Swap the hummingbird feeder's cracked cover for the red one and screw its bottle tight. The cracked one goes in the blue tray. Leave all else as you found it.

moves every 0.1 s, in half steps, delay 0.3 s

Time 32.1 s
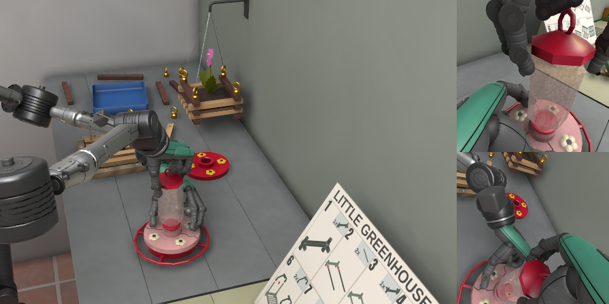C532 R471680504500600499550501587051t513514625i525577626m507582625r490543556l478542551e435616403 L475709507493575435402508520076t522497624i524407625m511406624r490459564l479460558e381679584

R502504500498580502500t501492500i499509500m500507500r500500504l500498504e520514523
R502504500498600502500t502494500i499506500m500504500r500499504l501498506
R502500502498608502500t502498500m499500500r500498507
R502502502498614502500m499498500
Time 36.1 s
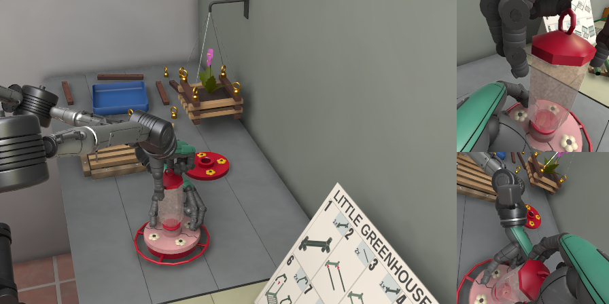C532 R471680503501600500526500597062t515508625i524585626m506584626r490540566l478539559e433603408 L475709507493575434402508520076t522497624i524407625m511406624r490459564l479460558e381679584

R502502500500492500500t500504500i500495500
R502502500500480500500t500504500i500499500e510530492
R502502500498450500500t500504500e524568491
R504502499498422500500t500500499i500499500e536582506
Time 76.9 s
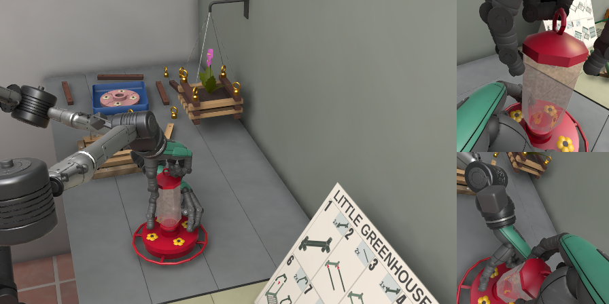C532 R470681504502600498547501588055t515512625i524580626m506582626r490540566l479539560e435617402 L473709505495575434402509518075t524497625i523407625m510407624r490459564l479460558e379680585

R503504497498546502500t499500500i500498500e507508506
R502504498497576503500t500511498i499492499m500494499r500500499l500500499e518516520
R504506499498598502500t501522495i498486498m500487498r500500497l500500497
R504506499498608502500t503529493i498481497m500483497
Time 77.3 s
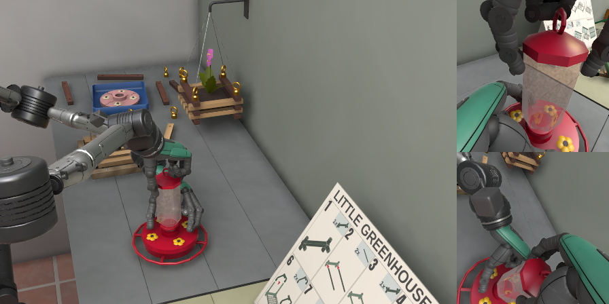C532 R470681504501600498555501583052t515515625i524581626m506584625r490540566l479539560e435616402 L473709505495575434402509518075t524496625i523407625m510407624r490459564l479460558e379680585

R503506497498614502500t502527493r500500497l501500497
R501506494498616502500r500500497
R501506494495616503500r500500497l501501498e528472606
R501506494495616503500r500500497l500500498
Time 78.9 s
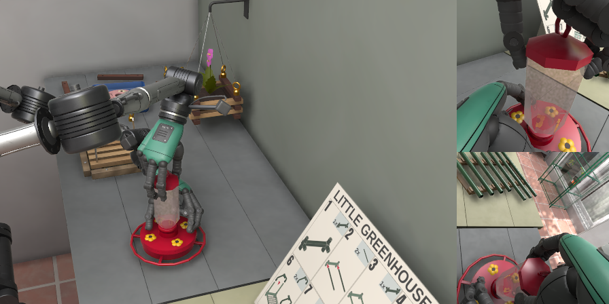C532 R471681503500600502451502413048t518517624i525578625m507581625r490542556l478541551e447614453 L473709505495575434402509518077t525499625i524408625m511407624r490459564l479460558e379680585

R496502507503616505500
R498502508503616503500
R500500510503616503500
R502500511503616503500
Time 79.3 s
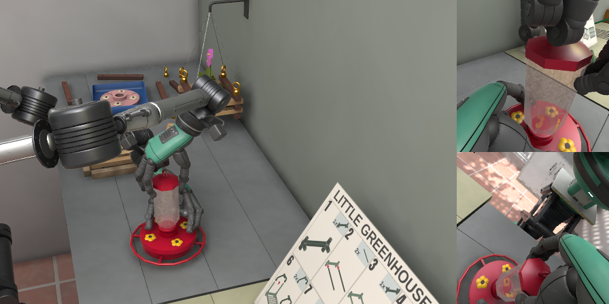C532 R470682502502600501403502475048t516517624i525578625m507581625r490542556l478542551e448617446 L473709505495575434402509518077t525499625i524408625m511407624r490459564l479460558e379681585

R504500509503616503500
R504500509503616503500t499531492
R507500508503616503500
R509500508504614501500e460486422
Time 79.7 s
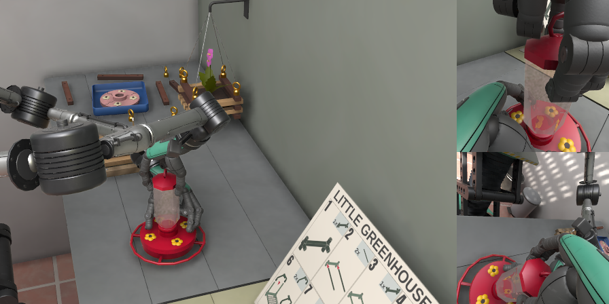C532 R469682502504600500414503551048t515516624i525577625m507580625r490543556l478542551e447617428 L473709505495575434402509518077t525499625i524407625m511407624r490459564l479460558e379681585

R509500508504608501500e464484441
R509500506504598501500e465462464
R509500508504588501500e468432497
R509498506504558499500e476438509
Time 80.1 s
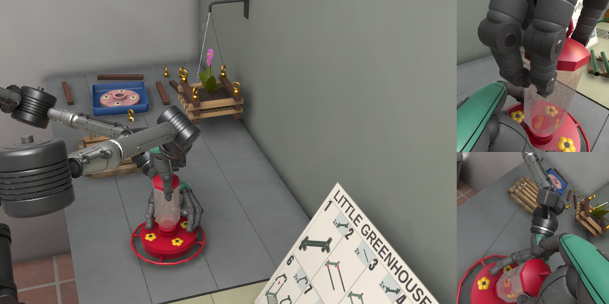C532 R469682503503600497475504597048t514517624i525577625m507581625r490543556l478542551e440613411 L473709505495575434402509518077t525498625i524407625m511406624r490459564l479460558e379681585

R509498504502526498500t502530492
hold
hold
hold
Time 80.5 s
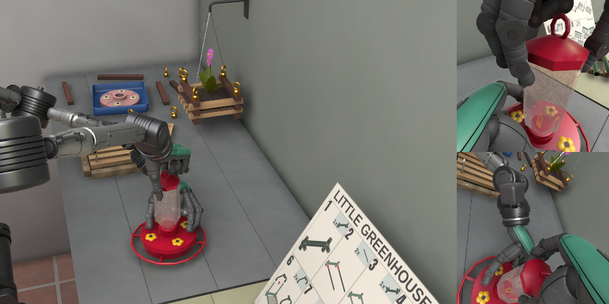C532 R469682503502600497525502597047t513517624i525577625m507581625r490543556l478542551e434603408 L473709505495575434402509518076t525498625i524407625m511406624r490459564l479460558e379680585

R508498502502498498500t501517497i499492499m499493499
R508498502502496498500t500502500i500499500m500499500
R508498502502492500500t500499500i500501500m500501500
R508500502502490500500t500499500i500502500m501502500
R506500499502484500500t499499500i500502500m500502500
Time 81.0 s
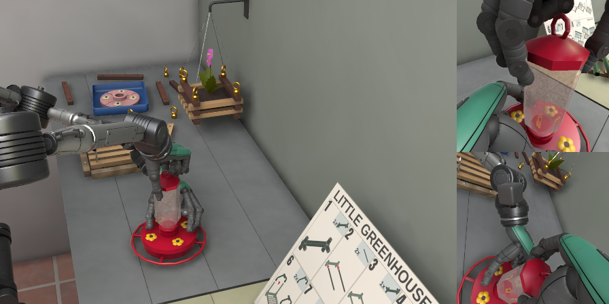C532 R469682503502600497526503597048t513516624i525577625m507581625r490543556l478542551e433602408 L473709505495575434402509518077t525498625i524407625m511406624r490459564l479460558e379680585

R506502499502474498500t499499500i500503500m500503500
R504502499500444500500t499492500i499507500m500507500r500498502l500499501e523570489
R504504499498416500500t500491500i499507500r500499504l501498505
R507506495500396500500t501494500m500503500r500499503l500499504
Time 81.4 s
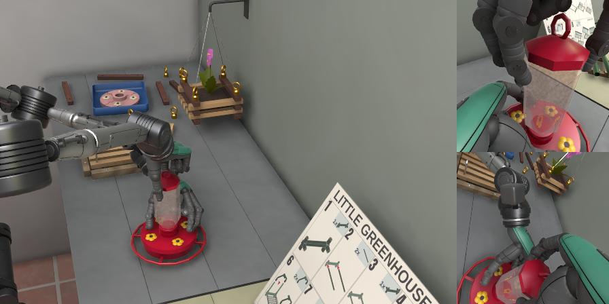C532 R469682503502600498521502598053t514513624i525579625m507583625r490543556l478542551e434605407 L473709505495575434402509518077t525498625i524407625m511406624r490459564l479460558e379680585

R506502499502388498500t501499500m499499500r500499506l500499503
R502502500502384498500t501501500l500500502
R502502502500382498500r500499504
R502504502500382500500m500499500r500500502l500500502
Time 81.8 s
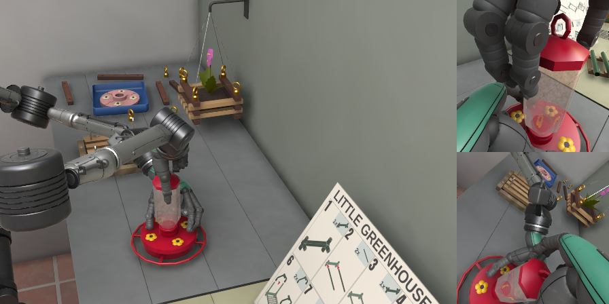C532 R469682503503600498478503598068t514505624i524586625m507589625r490541559l479540554e440617409 L473709505495575434402509518077t525498625i524407625m511406624r490459564l479460558e379680585

R504504501498382500500r500500502e524500607
R504504501498384498500l500500502
R504502501499384496500
R502504498498384498500l501499502
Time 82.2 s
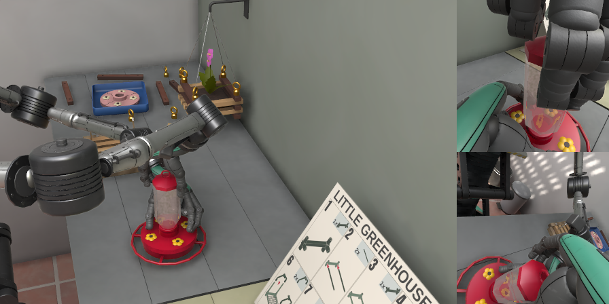C532 R469682503503600502415502552067t515506624i524587625m506588625r490540564l478540557e447622426 L473709505495575434402509518077t525498625i524407625m511406624r490459564l479460558e379680585

R504504499498382498500e495476572
R504504501499382496500e488458557
R506500499499382496500e485450542
R504500499499384496500e482446527
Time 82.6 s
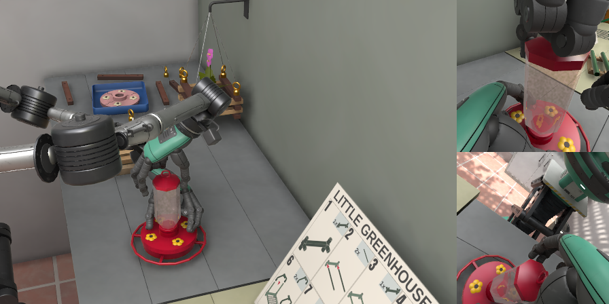C532 R469682503500600504406502465067t515506624i524587625m506587625r490540566l478539559e449622444 L473709505495575434402509518077t525498625i524407625m511406624r490459564l479460558e379680585

R506502499500384498500
R504502499500384498500e486456489
R504502499500384498500
R504502499500384498500
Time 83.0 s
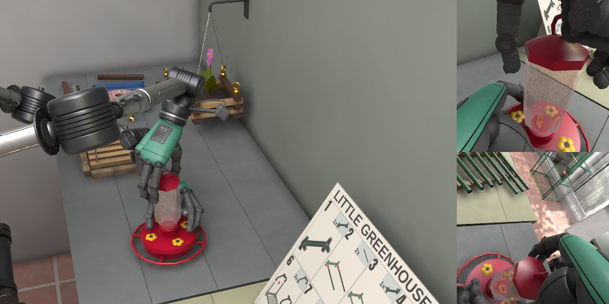C532 R469682503498600503461502408067t515506624i524587625m506587625r490540566l479539560e447613452 L473709505495575434402509518077t525498625i524407625m511406624r490459564l479460558e379681585

R504502499500384498500
R504502499500384498500
R504502499500388498500
R504502499500420500500
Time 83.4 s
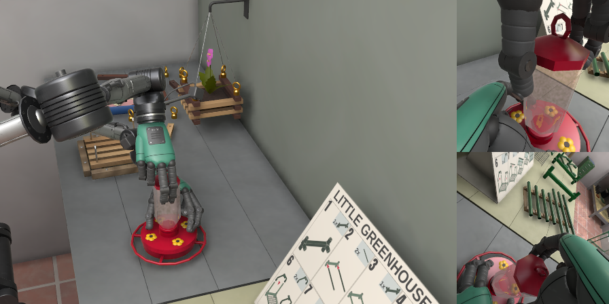C532 R469682503497600501539502408067t515506624i524587625m506587625r490540566l479539560e445606448 L473709505495575434402509518077t525498625i524407625m511406624r490459564l479460558e379680585

R502502500500464500500
R504502501500492500500
hold
hold
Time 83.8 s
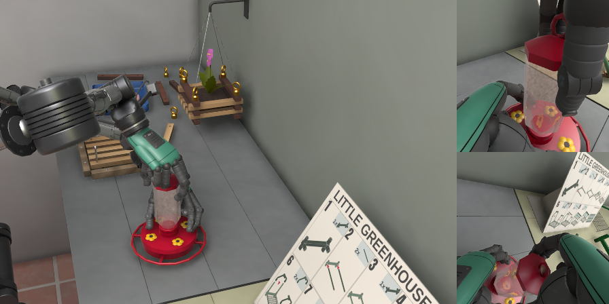C532 R469682503498600498590501457067t515506624i524587625m506587625r490540566l479539560e443603434 L473709505495575434402509518077t525498625i524407625m511406624r490459564l479460558e379680585

hold
hold
R506502501
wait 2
R504502499
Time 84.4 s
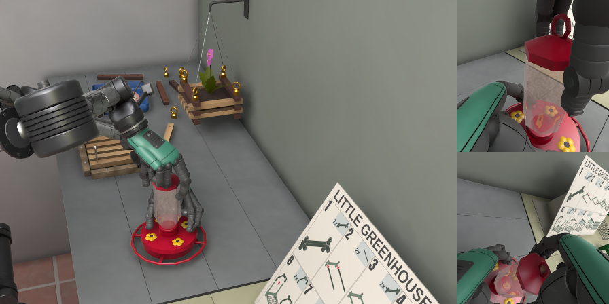C532 R469682503498600498592501461067t515506624i524587625m506587625r490540566l479539560e443603433 L473709505495575434402509518077t525498625i524407625m511406624r490459564l479460558e379680585

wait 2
R507500506t500505500i500495500m500496500
R510498510500502502500m500495500
R510500510t500505500i500495500m500495500
R507502506500502500500t500504500i500495500m500499500
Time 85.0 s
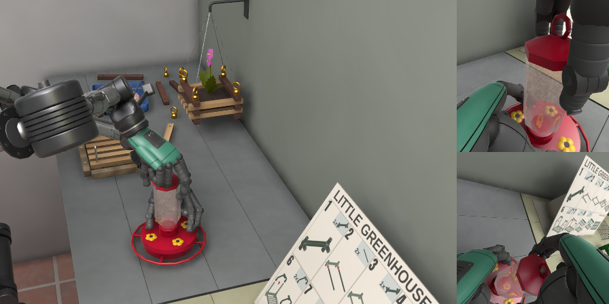C532 R469682503498600498592501461066t515506624i524587625m506587625r490540566l479539560e443603433 L473709505495575434402509518077t525498625i524407625m511406624r490459564l479460558e379680585

R504502501t500504500i500495500m500501500
R502500500500504500500t500504500i499500500
R502500500500510500500t500504500i499501500
R504502501500522500500t500504500
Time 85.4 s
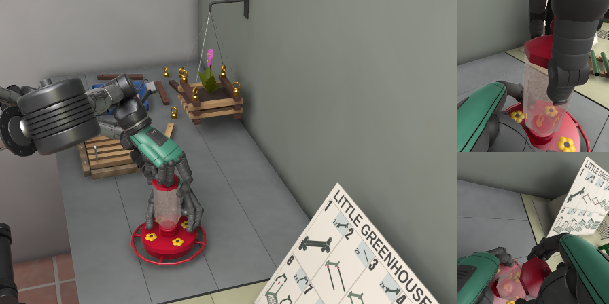C532 R470681505498600498591501459056t515511624i524582625m506584625r490540566l479539560e443604435 L473709505495575434402509518077t525498625i524407625m511406624r490459564l479460558e379680585

R504502499500554502500t500504500
R504502499500588502500t500504500
R504504501500608502500i500497500m500498500
R502504500500614502500t500515497i499491499m500491498r500500498l500501498
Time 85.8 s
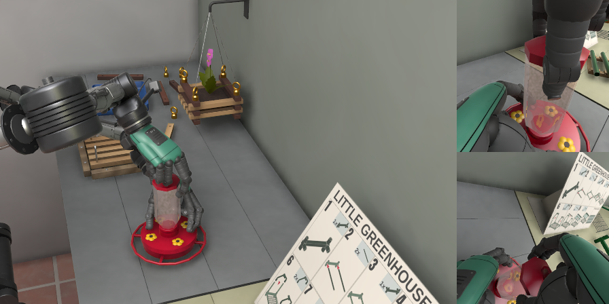C532 R470681505498600499586501450052t515517624i524583625m506585625r490540566l479539560e444604437 L473709505495575434402509518077t525498625i524407625m511406624r490459564l479460558e379680585

R502502498499614504500t501525493i499484498m500485497r500500497l501500497e507528553
R500502500499614504500t501528492i498482498m500483497r500500497l501500497
R500502500500612502500t500529492i498481498m499483497r500500497l501500497
R500502502500612502500r500500497
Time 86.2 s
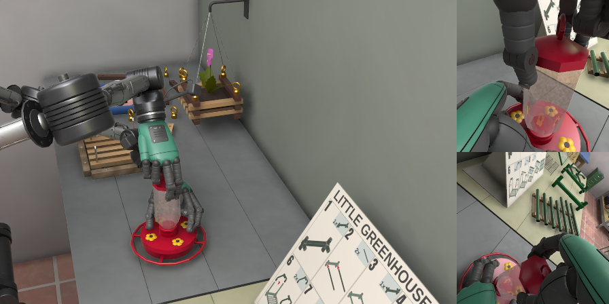C532 R471681505498600501530502405049t516520624i524583625m506585625r490540565l479539559e446608448 L473709505495575434402509518077t525498625i524407625m511406624r490459564l479460558e379680585

R498502502500612502500i497481497r500500497l500500498
R497502503502614502500t498529491r500500497l500500498e509520486
R499502506502614502500
R499502506502614502500t497530491m500485497r500501497l500501498
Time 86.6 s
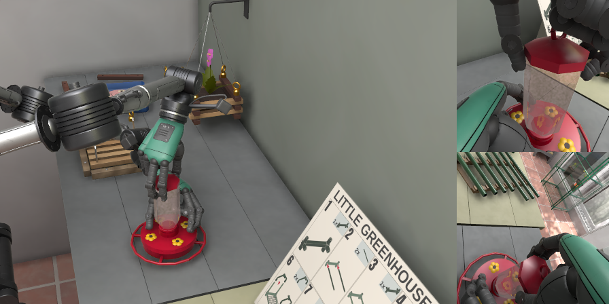C532 R471682504499600502454502411048t518520624i525582626m506583625r491540561l479539555e447614454 L473709505495575434402509518077t524499625i524407625m511407624r490459564l479460558e379680585

R501500506502614502500
R500500508503614503500e499496420
R502500509503614503500r499501499l500501499e494488415
R502500509503614503500
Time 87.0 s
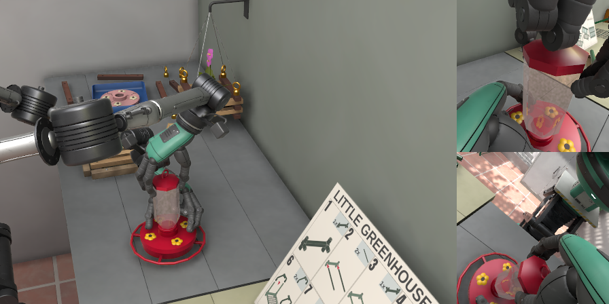C532 R471682504502600502405502470048t519519624i525581625m506582625r491540558l479540553e448617448 L473709505495575434402509518078t524500625i524407625m511408624r490459564l479460558e379680585

R502500509503614503500
R504500509503610503500t496531491i497484498r500502499l500501499
R504500509503584503500
R504500509504554501500
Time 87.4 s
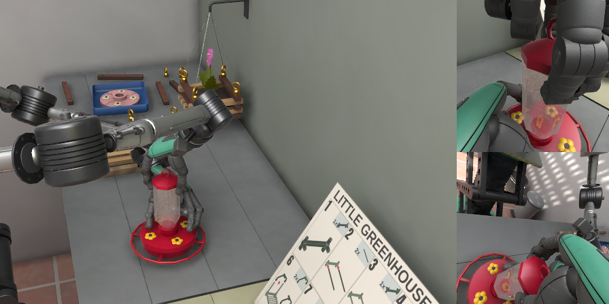C532 R470682504503600500411503546048t518518624i525580625m507582625r490541557l478541552e447616432 L473708505494575434402508518077t524499625i524407625m511407624r490459564l479460558e379680585

R506500510504538499500
R506500510504534499500e488500471
R507500508504534501500i498486498m500488497e489504473
R509500508504534501500e489506473
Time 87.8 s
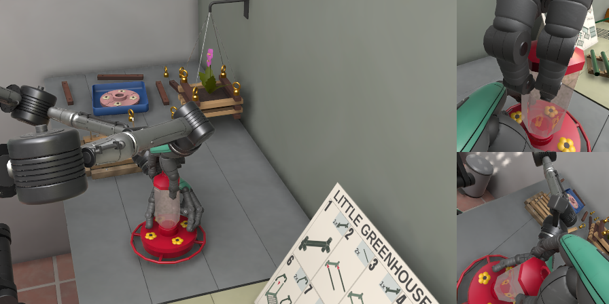C532 R470682503503600498446503584048t516517624i524579625m506581625r490543556l478542551e443613418 L473708505494575434402508518077t524499625i523407625m510407624r490459564l479460558e380680585

R509500508504534499500e489508473
R508500510504534499500e487504473
R509500508504534499500e490504479
R510500508504534499500e490504479
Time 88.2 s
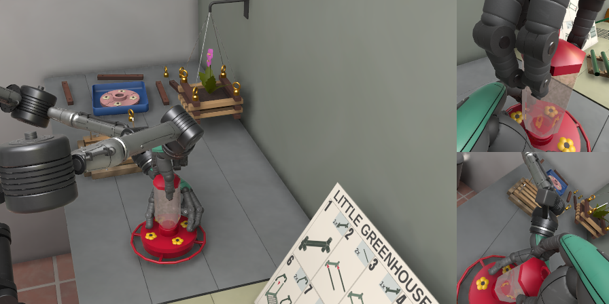C532 R470682503502600497468503595048t515517624i525579626m507581625r490543556l478542551e440613413 L473708505494575434402508518077t524499625i523407625m510406624r490459564l479460558e380680585

R510500508502534498500t505533491i497488498
R510500508503534497500
R506504501500494500500t510533492 L506504501500500500500
R506502499
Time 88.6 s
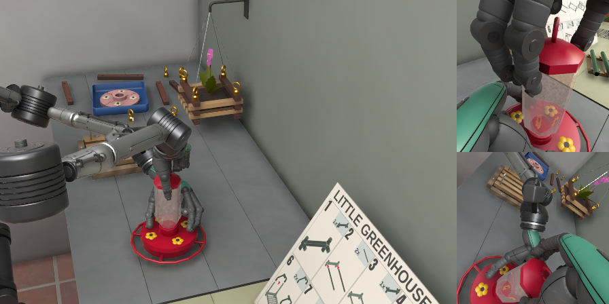C532 R469682504501600497488503599048t510517624i525578626m508581626r490543556l478542551e438613409 L473708505494575434402508518077t524498625i523407625m510406624r490459564l479460558e380680585

Rt510534491 L506504501
Ll500500501
Rt506532490i497485497 Lt496499500
Rt504524494i498488498m499489497
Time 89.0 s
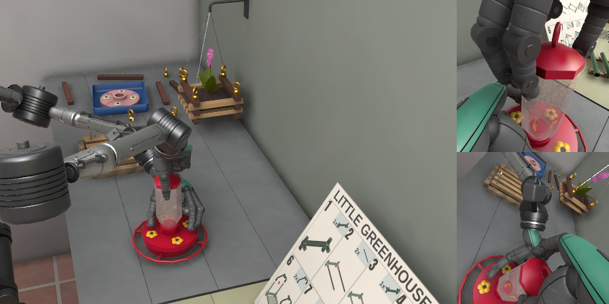C532 R470682504500600497491503599048t513518624i525580626m507582625r490543556l478542551e438614408 L474708506494575434402508518078t519500625i523407625m508407625r490459564l479460558e380680585

R502500500t501508499i499496500m500496500 L500506500t497503500i500497501m499498501r500501501
R502498500t500499500i501500500m501500500 L500502500t497509500i500493501m499492501
Rt500499500i500501500m500501500 L498500500t497513498i500489499m499488500r500500501l500500501
R502496500t500499500i500502500m500501500 L498494498t497511497i500491498m499489499
R500496500t500498500i499502500m500502500 L499486496t498507498m499492499
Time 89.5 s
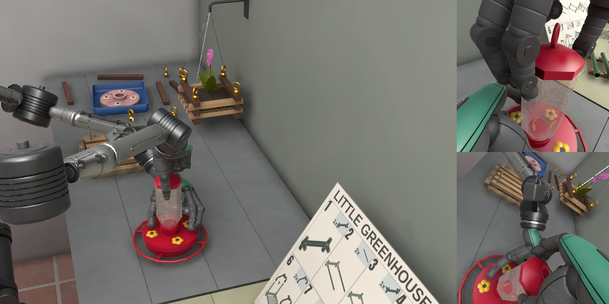C532 R470682504501600497490503599049t514518624i524581626m506583625r490543556l478542551e438614408 L474708506494575434402508518078t518499625i523406625m507406625r490459565l479461559e380680585

R498494500t500493500i500505500m500505500r500499501l500499501 L499476496t499503499m500498499
R498494500t501487500i499510500m500510500r500499502 L499472496t501500500m500501500
R500490500t501484500i499514500m500514500r500498506l501498505 L500470500
R500474500t501483500i499513500m500516500r500499504l501499503 L504472519t500499500
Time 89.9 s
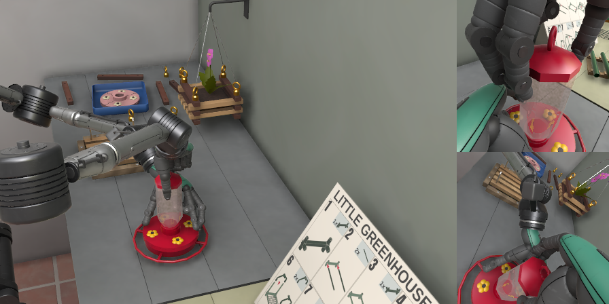C532 R470682504501600497491503600054t514515624i525583626m507585626r490543556l478542551e438613408 L474707505494575434402508518096t515513623i523395624m506393625r490460566l478461560e380680585

R500456500t501484498i500512498m499513499l501499505 L510472541
R498436502m499509499r500500502l500499504 L515466563
R498422502i500504499m500502500l500499504 L518462578
R498414502r500500502l500500502 L519458584
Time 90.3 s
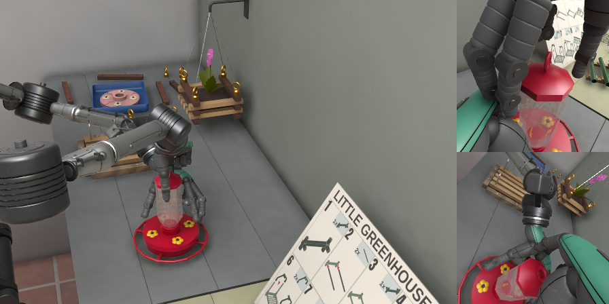C532 R470679504501600497491503600087t515497625i524599626m507599626r490541561l479540555e437613408 L474701506494575434402508518096t515512623i524394624m506394625r490460566l478461560e381678586

R500416500m500499500r500500502 L519458584
R500432500r500500502 L516464569
R500450500502500502500r500500502 L511476552
R500472500 L507488526
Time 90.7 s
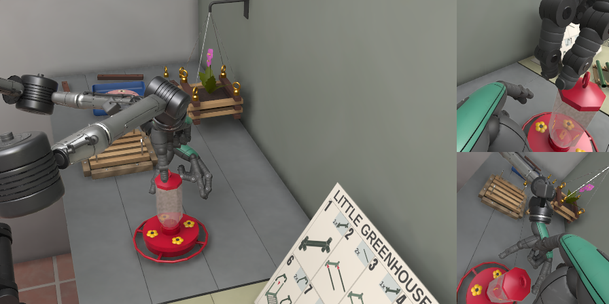C532 R470665504501600497491503600096t515488623i524606624m506607626r490541563l478539559e436609407 L477694520494575434402508518096t515512623i524394624m506394625r490460566l478461560e380674591

Rr500499501e496490501
R500500500
hold
hold
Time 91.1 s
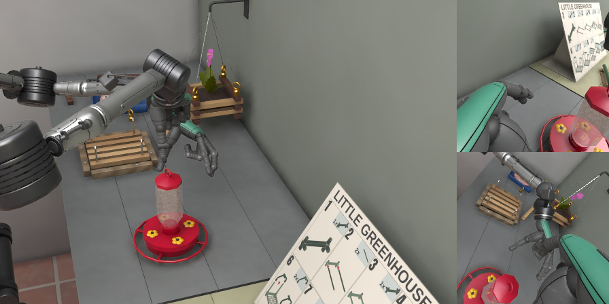C532 R470654504501600497491503600096t515487623i524606624m506606625r490541565l478539559e435606407 L479688531494575434402508518096t515512623i524394624m506394625r490460566l478461560e380671594

hold
R498500500
R496500499
R496498501
hold
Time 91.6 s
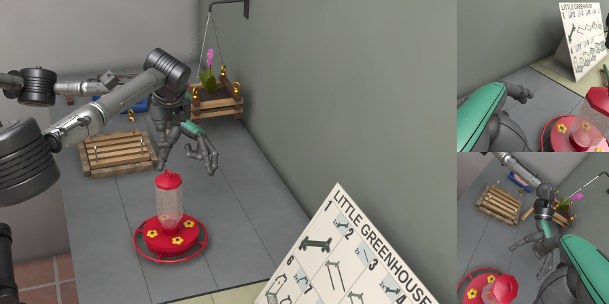C532 R470654504501600497491503600096t515487623i524606624m506606625r490540566l478539559e434605408 L480688531494575434402508518096t515512623i524394624m506394625r490460566l478461560e380671594

hold
hold
hold
hold
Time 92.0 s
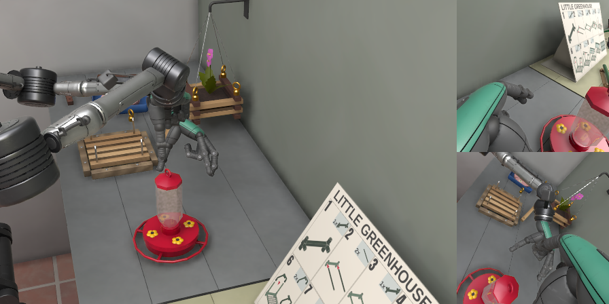C532 R469654504501600497491503600096t515487623i524606624m506606625r490540566l478539559e434605408 L480688531494575434402508518096t515512623i524394624m506394625r490460566l478461560e380671594

hold
hold
hold
hold
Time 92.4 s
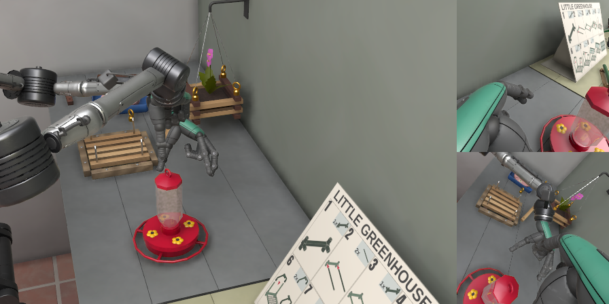C532 R469654504501600497491503600096t515487623i524606624m506606625r490540566l478539559e434605408 L480688531494575434402508518096t515512623i524394624m506394625r490460566l478461560e380671594

hold
hold
hold
hold
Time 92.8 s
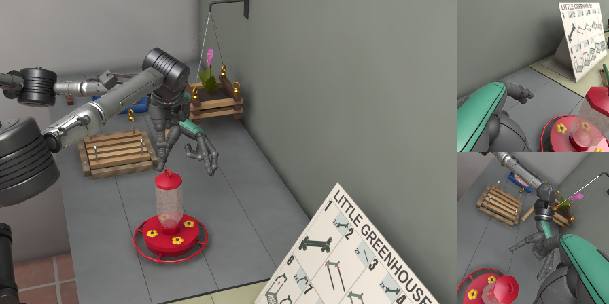C532 R469654504501600497491503600096t515487623i524606624m506606625r490540566l478539559e434605408 L480688531494575434402508518096t515512623i524394624m506394625r490460566l478461560e380671594

done
